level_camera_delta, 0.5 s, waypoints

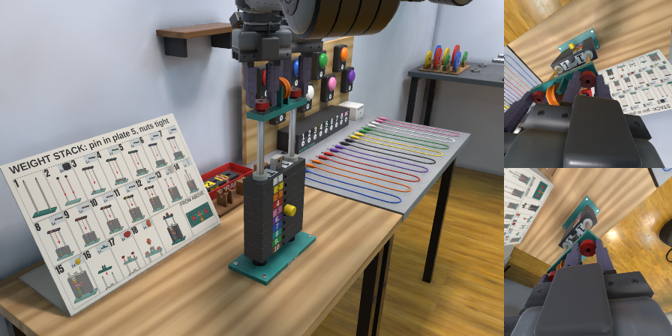R 85 208 886, 0 100 0, 95 0 31, 30. L 17 207 792, 0 100 0, -95 0 -32, 30. Base. Camera 577, 0 40 92, 100 0 0

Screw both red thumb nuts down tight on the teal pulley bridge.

R500500500500499500515 L500500499500499500515
